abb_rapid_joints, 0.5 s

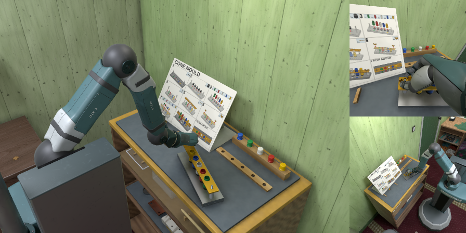R joints 90 41 127 -38 52, 99 -536 963, 48 -38 -79, -63 -78 -1, 4, tips 16 34 124, 16 61 125, 7 45 63. Torso joints 741. Base. Camera -741 149 1918, 64 -47 -60, -60 -80 -1
MoveAbsJ [89.7,40.5,126.9,-37.8,52.1], vmax, fine, tool0;
g_MoveTo 4.1;
Set_thumb [15.8,33.9,124.3];
Set_index [15.5,61.0,125.3];
Set_middle [6.6,44.9,62.9];
Set_torso [740.5];
Set_base [0.0,0.0,0.0];

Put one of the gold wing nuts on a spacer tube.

MoveAbsJ [89.7,40.6,126.7,-37.4,51.4], vmax, fine, tool0;
g_MoveTo 31.2;
Set_thumb [15.4,14.9,124.4];
Set_index [15.5,78.7,125.2];
Set_middle [6.6,45.4,67.5];
Set_base [0.1,0.0,0.0];
